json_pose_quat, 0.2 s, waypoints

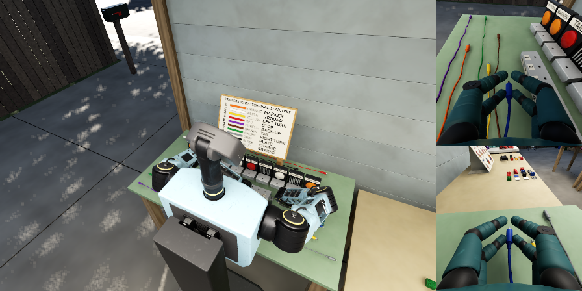R 430 -332 71, -2 -90 -44, -100 4 -3, 4, tips 19 -10 131, 19 10 131, -19 12 131, -19 -12 132. L 412 240 83, 15 84 -53, 99 -14 6, 4, tips 19 10 131, 19 -10 131, -19 -12 132, -19 12 131. Base. Camera -294 -269 1154, 62 42 -66, 49 -87 -9
{"right": {"position": [0.430, -0.332, 0.071], "rotation": [0.373, 0.580, -0.618, 0.377], "gripper": 0.004, "thumb": [0.019, -0.010, 0.131], "index": [0.019, 0.010, 0.131], "middle": [-0.019, 0.012, 0.131], "ring": [-0.019, -0.012, 0.132]}, "left": {"position": [0.412, 0.240, 0.083], "rotation": [0.298, -0.648, -0.586, -0.385], "gripper": 0.004, "thumb": [0.019, 0.010, 0.131], "index": [0.019, -0.010, 0.131], "middle": [-0.019, -0.012, 0.132], "ring": [-0.019, 0.012, 0.131]}, "base": [0.000, 0.000, 0.000]}

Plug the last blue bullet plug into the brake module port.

{"right": {"position": [0.416, -0.305, 0.098], "rotation": [0.305, 0.592, -0.679, 0.309], "thumb": [0.019, -0.011, 0.131], "middle": [-0.019, -0.002, 0.125], "ring": [-0.019, 0.004, 0.125]}, "left": {"position": [0.398, 0.180, 0.122], "rotation": [0.190, -0.664, -0.669, -0.274], "thumb": [0.019, 0.011, 0.131], "middle": [-0.019, 0.002, 0.126], "ring": [-0.019, -0.004, 0.124]}}
